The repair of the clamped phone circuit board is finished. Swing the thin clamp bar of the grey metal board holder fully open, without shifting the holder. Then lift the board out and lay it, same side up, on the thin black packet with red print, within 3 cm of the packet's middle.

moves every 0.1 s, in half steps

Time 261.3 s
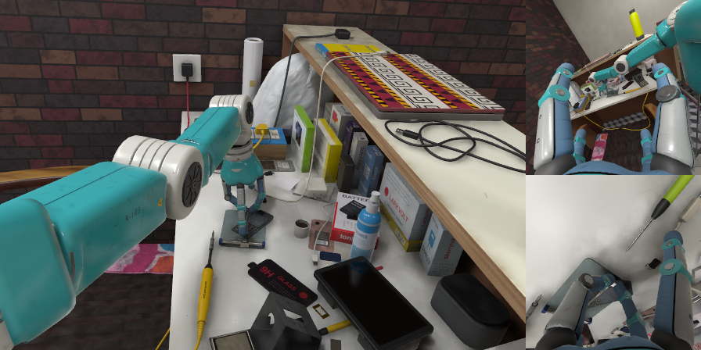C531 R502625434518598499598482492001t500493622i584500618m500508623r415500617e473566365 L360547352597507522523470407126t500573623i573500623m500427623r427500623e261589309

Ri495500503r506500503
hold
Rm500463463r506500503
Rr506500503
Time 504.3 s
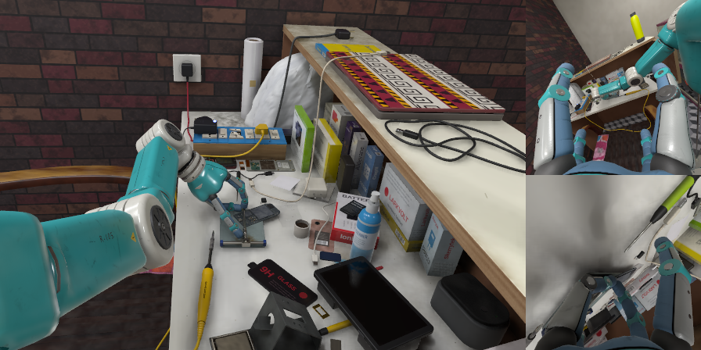C531 R499624433571570510571429493000t500496621i575500622m500506622r418500619e465584356 L360542351597507522523471407126t500573623i573500623m500427623r427500623e261584309

hold
R505542489520502504500
R505536491518502504500
R505532493516502504500
R503526492514502504500
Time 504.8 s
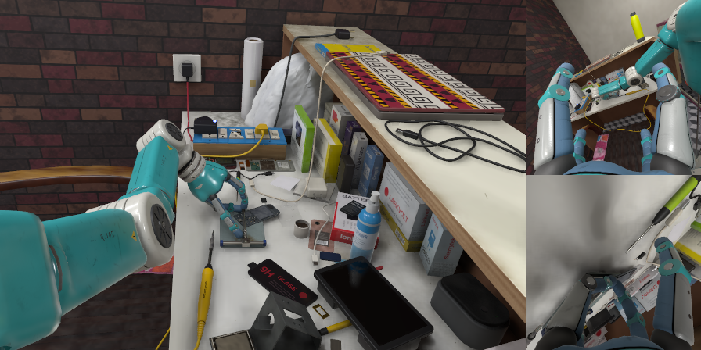C531 R498624433570570509571430494000t500496621i575500622m500506622r418500619e465583356 L360542351597507522523470407126t500573623i573500623m500427623r427500623e261584309

R503520494512502501500
R503516494510502501500
R500512496510502501500
R500506496508502503500
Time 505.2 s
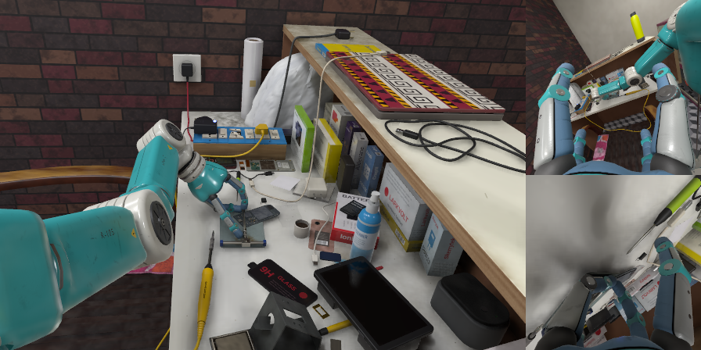C531 R498625433571570508571430495000t500496621i575500622m500506622r418500619e465583357 L360542352597507522523470407126t500573623i573500623m500427623r427500623e261584309

R500504498506500503500
R500500498504500500500
R498498498502496500500
R496498498504492500500
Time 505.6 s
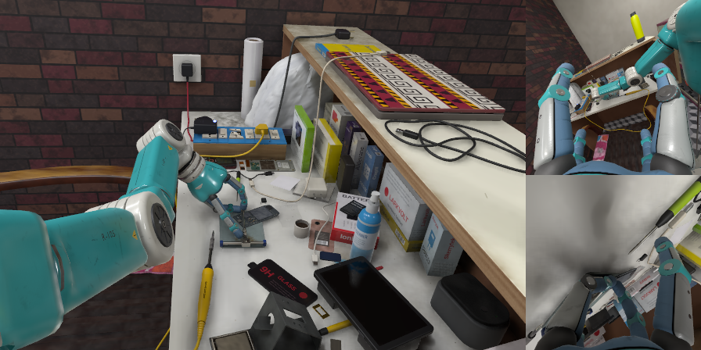C531 R498625433570571509571430498000t500496621i575500622m500506622r418500619e465583356 L360542352597507522523470407126t500573623i573500623m500427623r427500623e261584309

R496498498504490500500
R496500498502490500500
R496500498502490498500
R496500498504490499500
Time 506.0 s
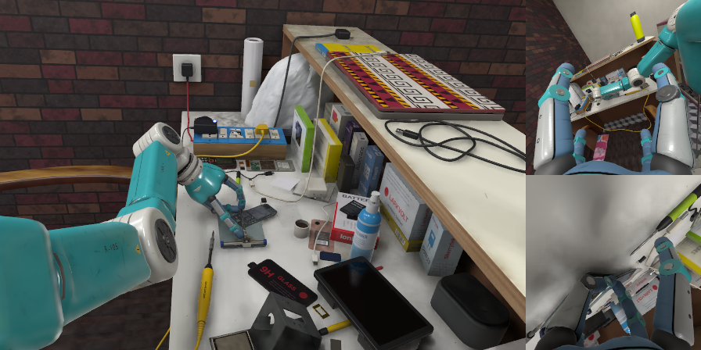C531 R497625433570570515571429502000t500496621i575500622m500506622r418500619e466587353 L360542352597507522523470407126t500573623i573500623m500427623r427500623e261584309

R496500498502488500500e502522482
R496500498502490500500
R498500498502494500500
hold
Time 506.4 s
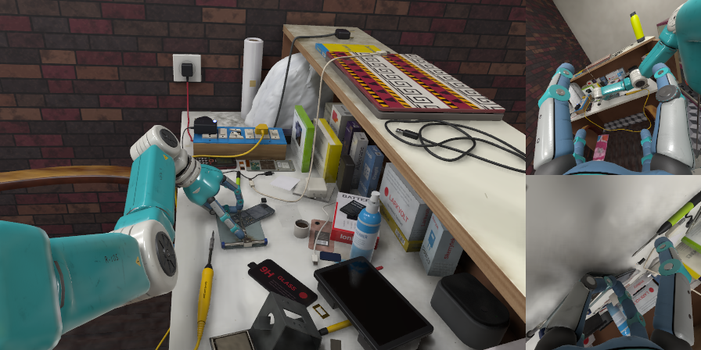C531 R496625433569570518570429506000t500496621i575500622m500506622r418500619e467590351 L360542352597507522523470407126t500573623i573500623m500427623r427500623e261584309

hold
R502498500504498500500
hold
hold
R502502498504500502500
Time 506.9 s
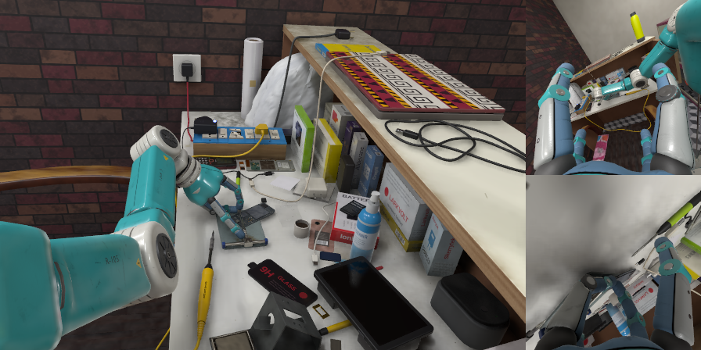C531 R496625433569570519570429507000t500496621i575500622m500506622r418500619e467591351 L360542352597507522523470407126t500573623i573500623m500427623r427500623e261584309

R502506498
R502510498506500503500
R502512498
R500512498506502503500
